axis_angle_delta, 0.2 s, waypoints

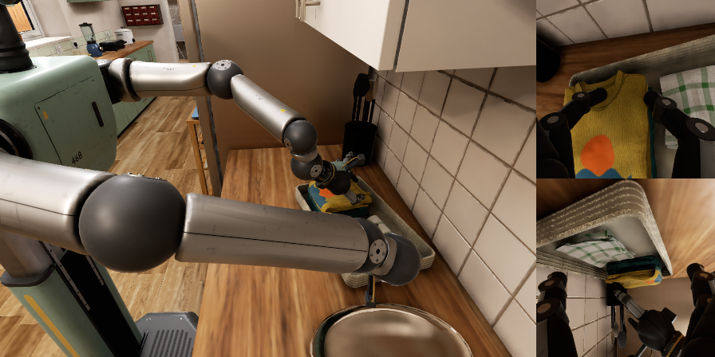R 738 -111 1013, 8 71 -70, -99 11 0, 126, tips 0 -75 145, 23 102 129, 0 74 147, -23 103 129. L 783 112 1033, 69 41 -60, 14 -89 -44, 39, tips 0 29 145, 23 -103 129, 0 -28 147, -23 -103 129. Base. Camera 547 -572 1524, -3 84 -55, 100 0 -4

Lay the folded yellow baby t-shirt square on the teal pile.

right position: 0.0 0.0 0.0; rotation: -0.95 -0.30 -0.07 0.1; thumb: 0.0 0.1 0.0; index: 0.0 0.0 0.0; middle: 0.0 -0.1 0.0; ring: 0.0 0.0 0.0
left position: -0.2 0.4 0.2; rotation: -0.94 0.14 0.32 1.5; gripper: 4.3; thumb: 0.0 0.2 0.0; index: 0.0 0.0 0.0; middle: 0.0 -0.2 0.0; ring: 0.0 0.0 0.0
